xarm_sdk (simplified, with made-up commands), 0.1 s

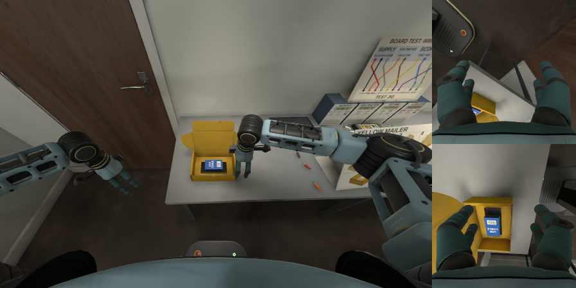R 441 -100 926, 9 0 -100, -100 0 -9, 98, tips 19 -57 131, 19 57 131, -19 57 131, -19 -57 131. L 375 365 925, 8 0 -100, 70 71 5, 112, tips 18 66 131, 19 -64 131, -19 -64 131, -19 64 131. Base. Head 0 52. Camera 128 1 1453, 61 0 -79, 0 -100 0
right.set_servo_cartesian([440.8, -99.9, 925.9, -175.0, -0.1, -90.0])
right.set_gripper_position(746)
right.move_thumb(18.5, -57.1, 131.1)
right.move_index(18.6, 57.1, 130.9)
right.move_middle(-18.6, 57.1, 131.0)
right.move_ring(-18.6, -57.3, 131.0)
left.set_servo_cartesian([375.1, 364.9, 924.5, 177.1, 3.4, 135.4])
left.set_gripper_position(850)
left.move_thumb(18.5, 65.9, 130.7)
left.move_index(18.6, -63.6, 131.1)
left.move_middle(-18.6, -63.5, 131.4)
left.move_ring(-18.6, 63.6, 131.3)
base.move(0.0, 0.0, 0.0)
head.move(0.1, 51.9)

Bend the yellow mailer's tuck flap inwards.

right.set_servo_cartesian([443.9, -96.4, 935.7, -174.8, -0.2, -90.0])
right.set_gripper_position(714)
right.move_thumb(18.5, -51.0, 131.1)
right.move_index(18.6, 51.0, 130.9)
right.move_middle(-18.6, 51.2, 131.0)
right.move_ring(-18.6, -51.4, 131.0)
left.set_servo_cartesian([382.8, 358.6, 927.6, 177.8, 4.8, 133.9])
left.set_gripper_position(848)
left.move_thumb(18.5, 59.4, 130.7)
left.move_index(18.6, -59.3, 130.8)
left.move_middle(-18.6, -59.1, 131.1)
left.move_ring(-18.6, 59.3, 131.0)
base.move(0.1, 0.0, 0.0)
head.move(0.2, 51.9)
